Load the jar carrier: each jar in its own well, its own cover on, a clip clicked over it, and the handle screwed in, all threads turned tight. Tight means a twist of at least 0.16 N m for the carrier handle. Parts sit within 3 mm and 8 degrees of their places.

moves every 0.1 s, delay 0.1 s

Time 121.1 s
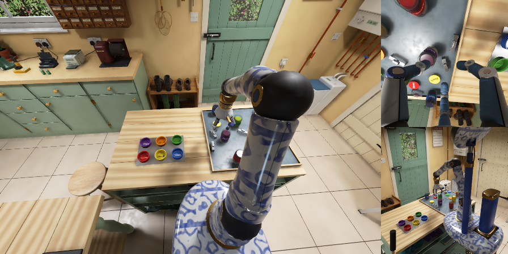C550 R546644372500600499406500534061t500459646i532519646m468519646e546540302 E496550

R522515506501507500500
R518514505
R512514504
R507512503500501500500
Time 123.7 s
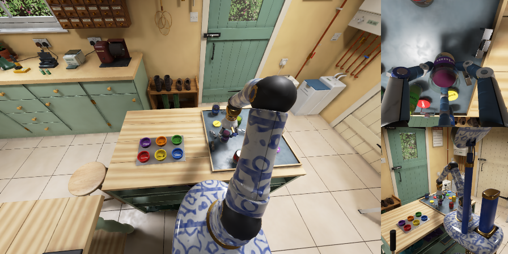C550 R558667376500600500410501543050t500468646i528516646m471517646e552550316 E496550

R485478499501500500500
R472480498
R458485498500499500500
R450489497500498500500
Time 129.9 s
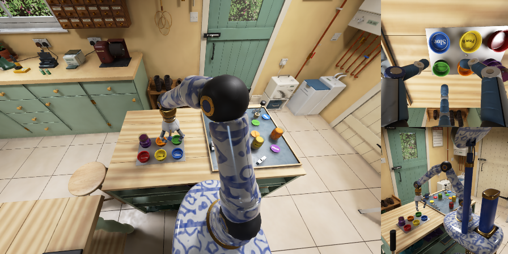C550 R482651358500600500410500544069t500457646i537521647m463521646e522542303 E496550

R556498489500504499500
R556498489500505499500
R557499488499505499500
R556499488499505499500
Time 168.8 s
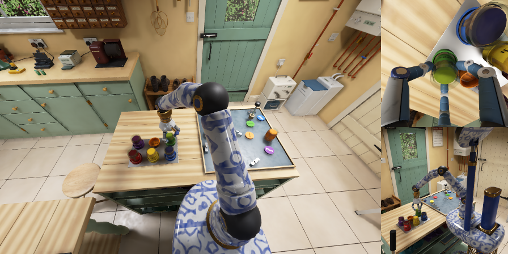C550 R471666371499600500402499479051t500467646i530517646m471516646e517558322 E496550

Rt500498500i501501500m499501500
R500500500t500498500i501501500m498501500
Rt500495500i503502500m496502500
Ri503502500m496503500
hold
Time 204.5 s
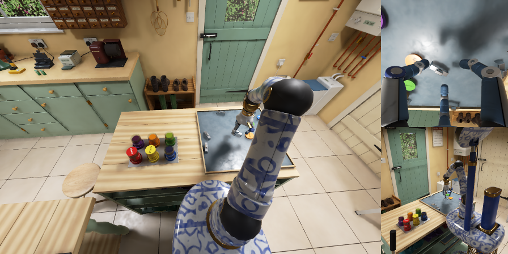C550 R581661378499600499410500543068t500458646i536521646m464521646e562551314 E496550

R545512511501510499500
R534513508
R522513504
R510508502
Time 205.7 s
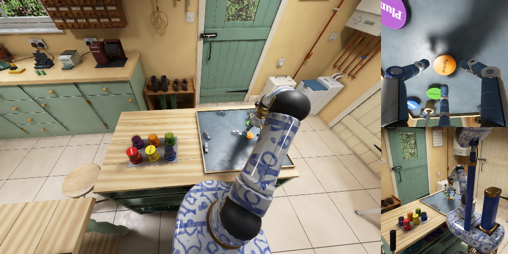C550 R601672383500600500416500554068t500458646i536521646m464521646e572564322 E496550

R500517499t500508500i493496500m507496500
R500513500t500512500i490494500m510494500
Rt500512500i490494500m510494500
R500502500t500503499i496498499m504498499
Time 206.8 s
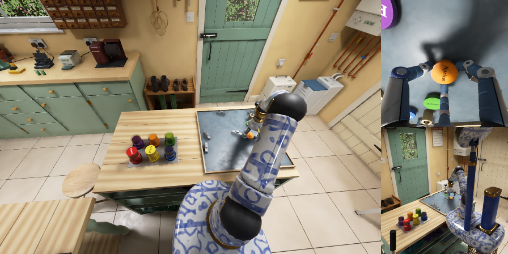C550 R601679383500600500416500554050t500467646i529516646m471517646e574567324 E496550

R499488500
R496476500
R485468499
R472466497
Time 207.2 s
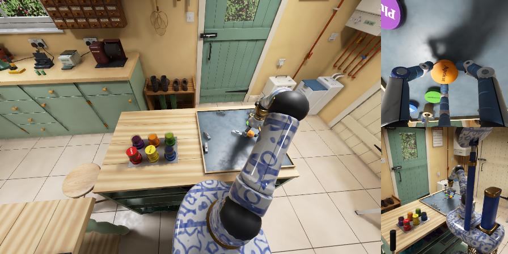C550 R600672383500600500416500554050t500467646i529516646m471517646e572565322 E496550

R459472496499495500500
R450479495499489500500
R445486495500487500500
R443490495500488500500
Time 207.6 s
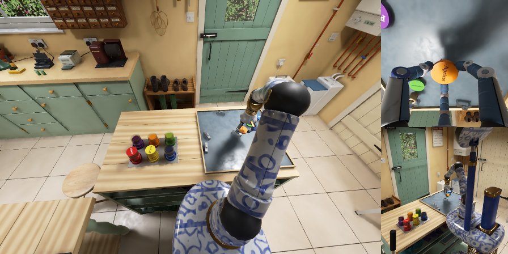C550 R582662381500600500411500545050t500467646i529516646m471517646e563554317 E496550

R444493495500490501500
R443494495499491501500
R443495494499491501500
R443494495500490500500
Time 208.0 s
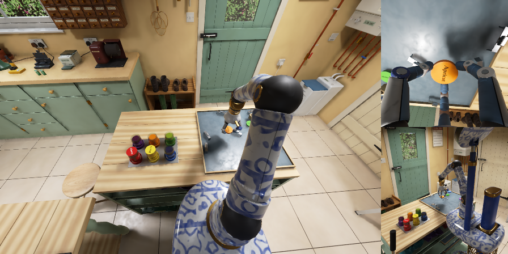C550 R558659379500600500405500532050t500467646i529516646m471517646e553548314 E496550

R444494495500490500500
R443494495500490501500
R443495495500490501500
R444495494500491500500
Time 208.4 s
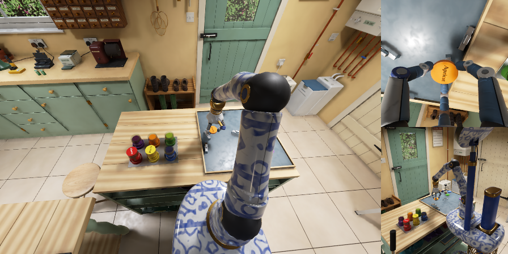C550 R533656377500600501402500517050t500467646i529516646m471517646e544546312 E496550

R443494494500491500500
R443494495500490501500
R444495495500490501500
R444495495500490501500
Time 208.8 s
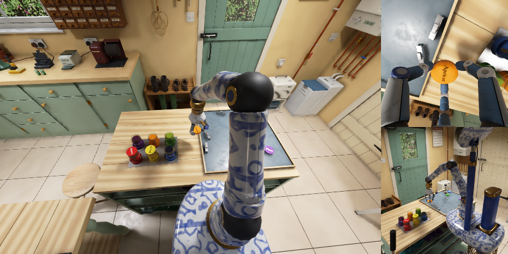C550 R509654374500600501400500503050t500467646i529516646m471517646e535545311 E496550

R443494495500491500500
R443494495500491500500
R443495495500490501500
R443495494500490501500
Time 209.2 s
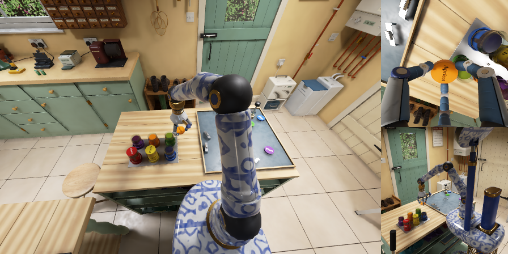C550 R485652372501600501401501489046t500469646i527515646m473516646e526548313 E496550

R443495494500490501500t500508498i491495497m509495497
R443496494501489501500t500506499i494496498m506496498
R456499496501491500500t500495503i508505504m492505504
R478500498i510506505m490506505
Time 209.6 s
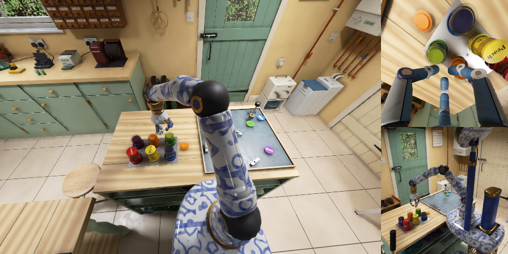C550 R461650370500600501404500474019t500480643i514508642m486508642e515553317 E496550

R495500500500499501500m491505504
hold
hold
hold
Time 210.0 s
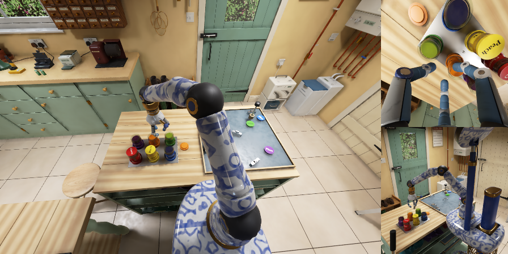C550 R458650370500600501404500472039t500472646i524514646m476514646e512555317 E496550

R502499500499504498500t500496500i504502500m496502500
R503499499498508496500t500490500i509505500m491505500
R505500499498513495500t500485500i513507500m487508500
R507499499498516494500t500487500i512507500m488507500
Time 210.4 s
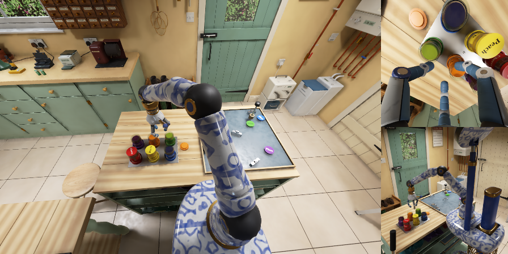C550 R459650369503600499402503479052t500465646i529517647m471517646e511556318 E496550

R507499499497517493500t500492500
R507499500496518492500
R506499500496518492500
R507499499497518492500
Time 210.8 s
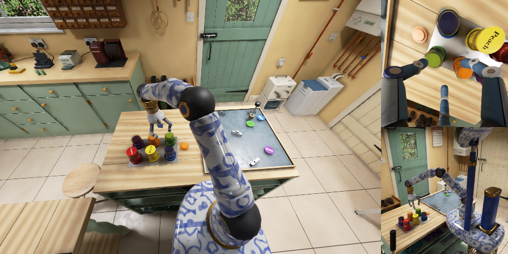C550 R462649369513599492401513505074t500455646i539522647m461522646e508559318 E496550

R507499499497518493500
R507500499497518493500
R507500500497518492500
R507500499496518492500
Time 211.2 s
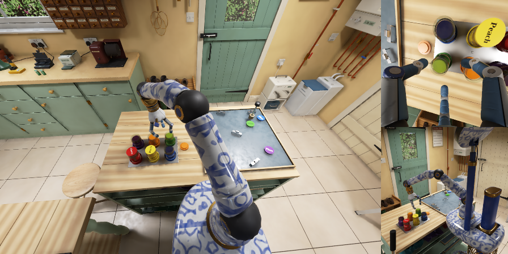C550 R465649368520596483408525530074t500455646i539522647m461522646e504563320 E496550

R507499499496518493500
R507499500497518493500
R507499500497518492500
R507500499496517492500
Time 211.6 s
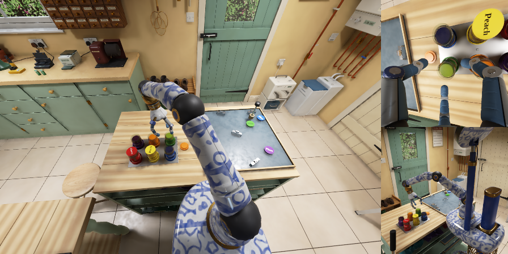C550 R468649368525593472422536551074t500455646i539523647m461523646e502568323 E496550

R507500499496517493500
R507500500497518493500
R506500500497518492500
R507500500496518492500
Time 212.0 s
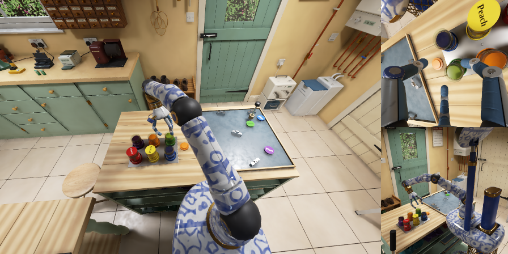C550 R471648367526588461442547567074t500455646i539523647m461523646e500574327 E496550

R508500499496518494500
R509500499495518496500
R510499499494518498500
R512499499492518500500
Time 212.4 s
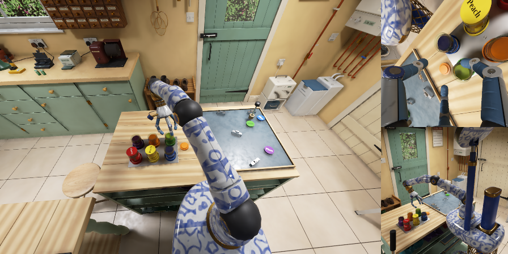C550 R474648367521583449466556576074t500455646i539523647m461523646e502579330 E496550

R513499499492518502500
R513499499492518503500
R512499499492518502500
R511499499492518502500
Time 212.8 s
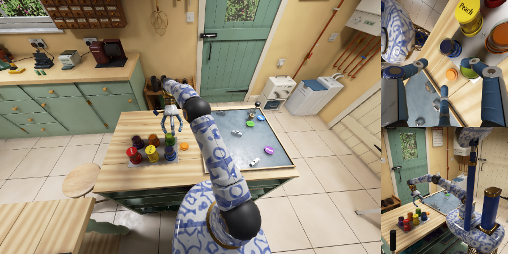C550 R479648366504577436485564575074t500455646i539523647m461523646e509579334 E496550

R511499499492518502500
R511499498492518503500
R511500498492518503500
R510500498492517502500
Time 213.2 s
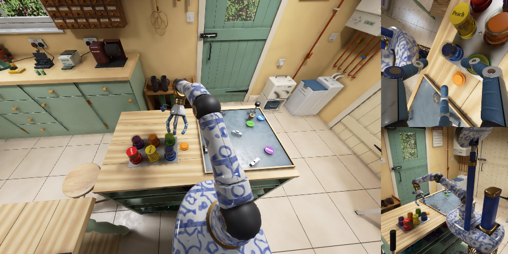C550 R483647365483568429502572569074t500455646i539523647m461523646e517578337 E496550

R510500499492517502500
R509501499492518502500
R509502498492518502500
R509503498492518502500
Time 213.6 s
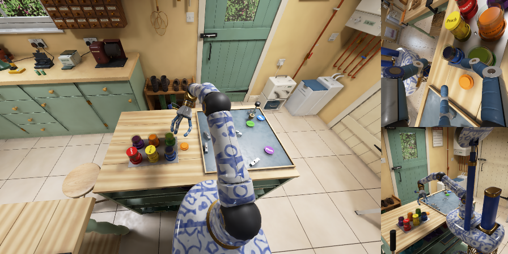C550 R486647365463559428517580557074t500455646i539523647m461523646e526576338 E496550

R508504498492518502500
R508505498492518502500
R507507498492518502500
R507508498492518502500
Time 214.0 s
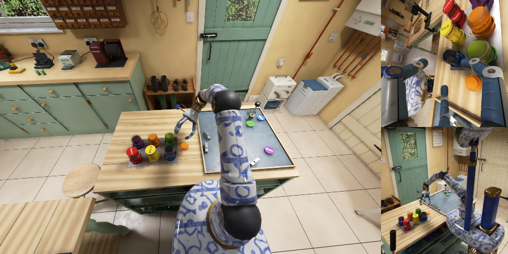C550 R489649364443549434527587541074t500455646i539523647m461523646e533574337 E496550

R507510498493517502500
R507514498494515502500
R507529498496509501500
R507542499
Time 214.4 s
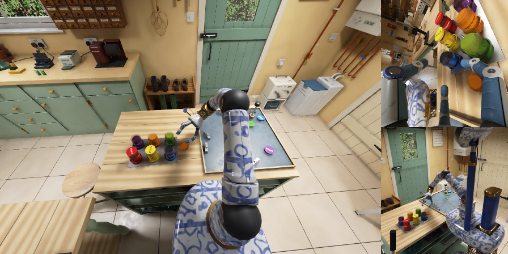C550 R491654364427541445533591525074t500455646i539523647m461523646e540574337 E496550

R505541500500501500500
R502529499
R501515499
R500505500
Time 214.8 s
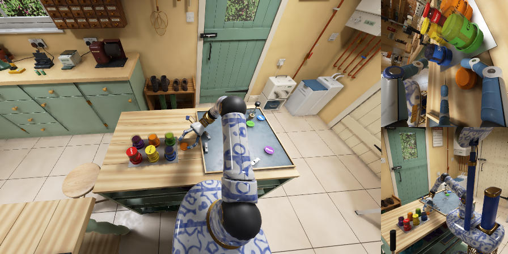C550 R493669363426540446533591524074t500455646i539523647m461523646e542583342 E496550

hold
hold
R500504500500500501500
R499508500499500502500
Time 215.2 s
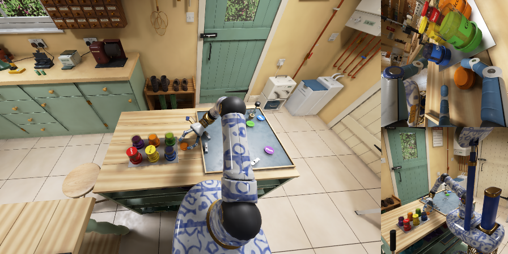C550 R493670364426541446533591524074t500455646i539523647m461523646e542584342 E496550

R499513501
R499516501
R500515500
R500511499
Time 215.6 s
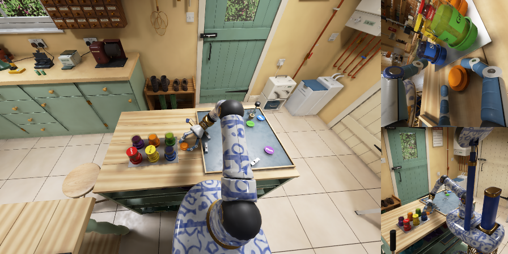C550 R492676364426539445531592523074t500455646i539523647m461523646e542589344 E496550

R500506500
hold
hold
Rt500503500i497501500m503501500
Rt500508500i492498500m508498500
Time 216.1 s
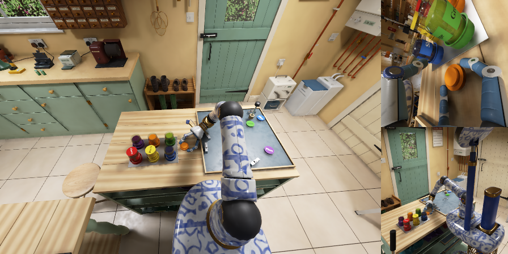C550 R492678364426539446531592523073t500455646i539520646m461521646e542592345 E496550

Rt500512500i489496500m511496500
Rt500512500i489495500m511495500
Rt500512500i500501500m499501500
Rt500500499i495499499m504499499
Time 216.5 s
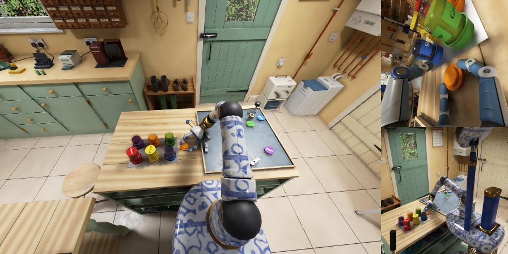C550 R492678364426539446531592523056t500468646i533517647m466518647e542592345 E496550

Rt500500498i491497497m509497497
Rt500501498i487494496m513494496
hold
hold
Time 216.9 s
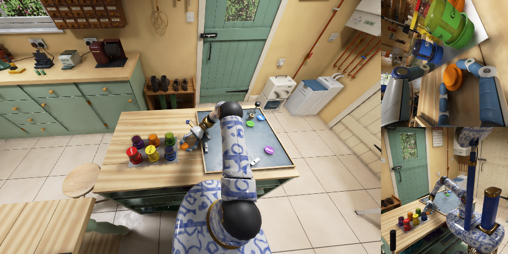C550 R492678364426539446531592523053t500471645i533516646m466516646e542592345 E496550

Rm512497498
hold
hold
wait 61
R500491499503500497500
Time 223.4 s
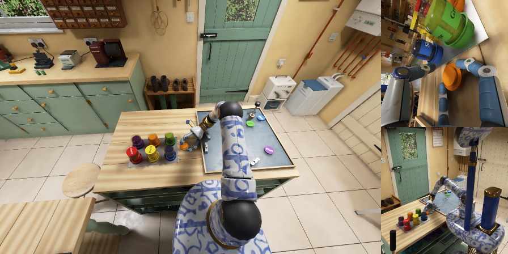C550 R492678364426539446531592523051t500472644i533515646m466515646e542592345 E496550

R499483500505500494500
R500479502507500490500
R501482506509500488500
R502486509510500486500
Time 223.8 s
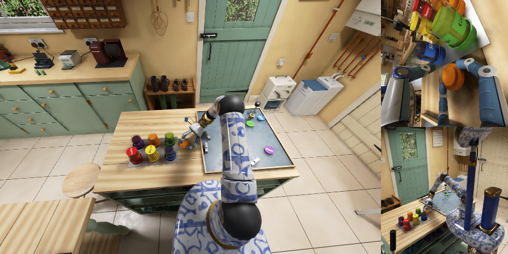C550 R493672365430551449541586530051t500472644i533515646m466515646e540582341 E496550

R503489510511500485500
R504492512512500485500
R504494513512500485500
R504495514512500484500
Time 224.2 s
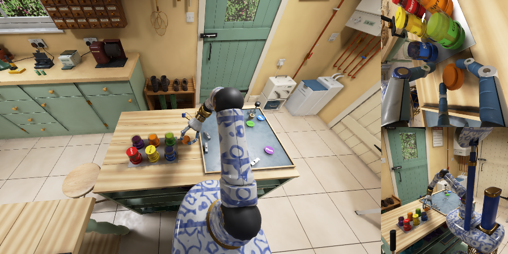C550 R494669369444572460558569543051t500472644i533515646m466515646e534570335 E496550

R504495514512500484500
R503496514512500484500
R503498514512500484500
R503499514511500484500
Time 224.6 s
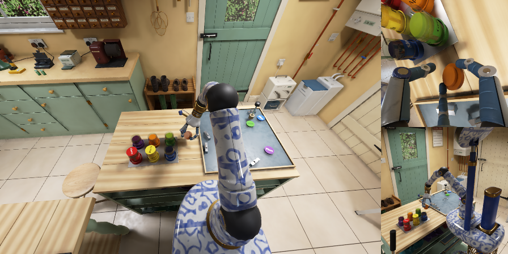C550 R496668376462589474571546553051t500472644i533514646m466515646e526563329 E496550

R503500514512500484500
R502502514512500484500
R501504514512500484500
R501505514512500484500
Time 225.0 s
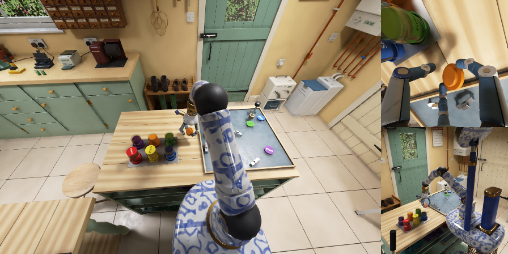C550 R498669382484598489579519558051t500472644i533514646m466515646e517559324 E496550

R501507513512500484500
R501508513512500484500
R500509514512500484500
R500509514511500484500
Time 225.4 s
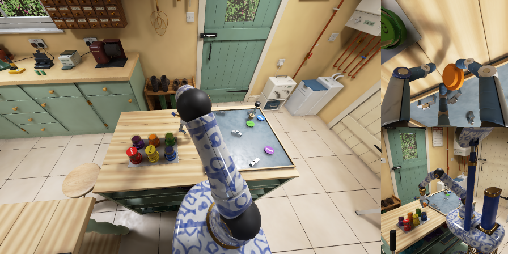C550 R499672389507600506580490559051t500472644i533514646m466515646e506561320 E496550

R501508512511500485500
R501507509509500488500
R501505506506500492500
R501503504503500495500
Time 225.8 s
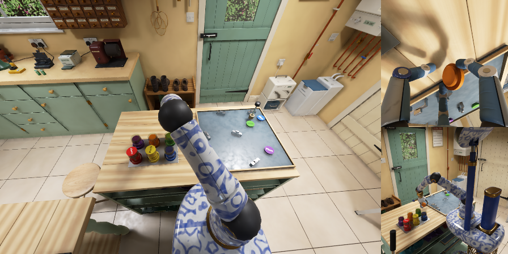C550 R500675394526595520576468556051t500472644i533514646m466515646e493567316 E496550

hold
hold
R500500499
hold
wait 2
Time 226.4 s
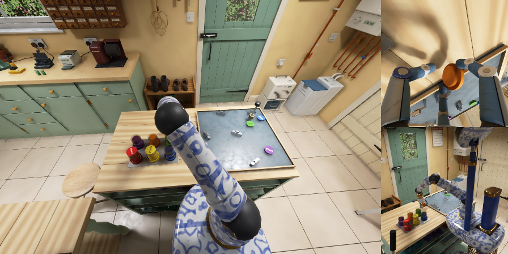C550 R500675394528594521575465556051t500472644i533514646m466515646e490569315 E496550

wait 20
R500503500
R500507500501500500500
R500510500
R500509500
R499505499499499501500
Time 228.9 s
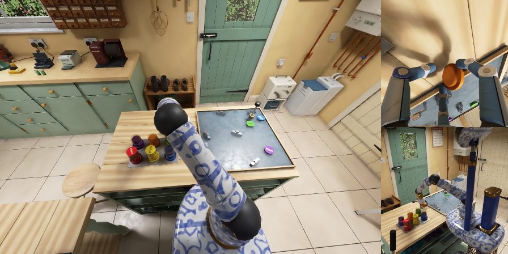C550 R500678394528593522575464555051t500472644i533514646m466515646e490570316 E496550

R498501498498499502500
R498500498498500503500
R498500499498501503500
R497500498498500503500
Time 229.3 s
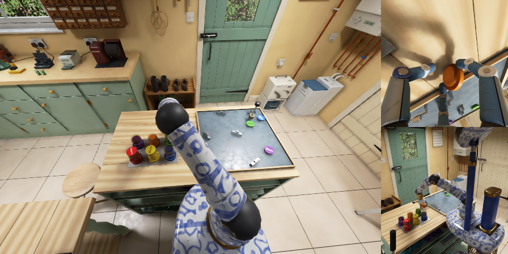C550 R500679394526594520576467556051t500472644i533514646m466515646e491570317 E496550

R497500498498500503500
R499501499498500502500
R499501499498500502500
R498501498498500503500
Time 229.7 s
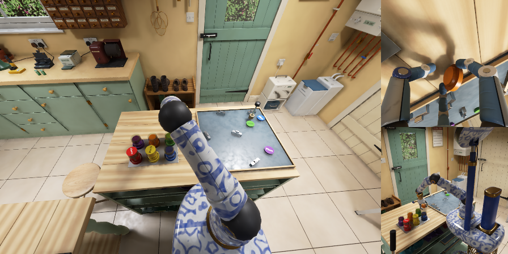C550 R499679393523596518577471557051t500472644i533514646m466515646e493569318 E496550

R498501498498500503500
R499501499498500503500
R499502499498500503500
hold
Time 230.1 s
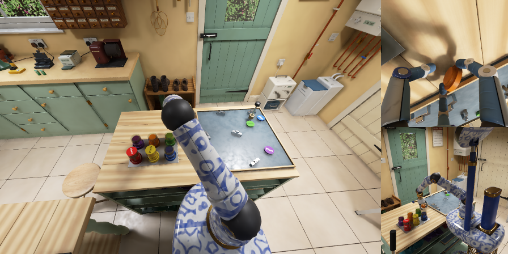C550 R498679393519597515578476558051t500472644i533514646m466515646e495569319 E496550

hold
hold
hold
hold
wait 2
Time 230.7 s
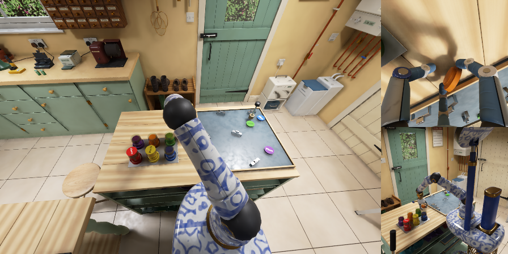C550 R497679392517597514578477558051t500472644i533514646m466515646e496568320 E496550

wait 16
R500502500499500501500
R500502499497500503500t500502500i486496497m514496497
R500503499496500504500t500503499i485496496m515496496
R500503499496500504500
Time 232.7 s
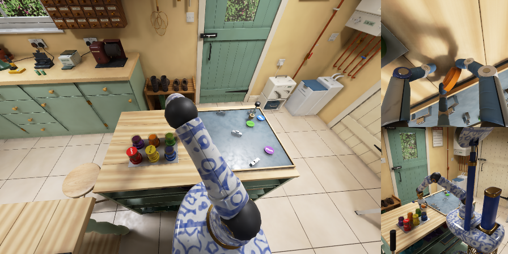C550 R497680392515598512579481559050t500473644i533513646m467514646e497568321 E496550

R499502499497500504500
R499501499498500504500t500506499i491496498m509496498
R499501499497500504500
R499501500497501504500t500497504i505503505m496503505
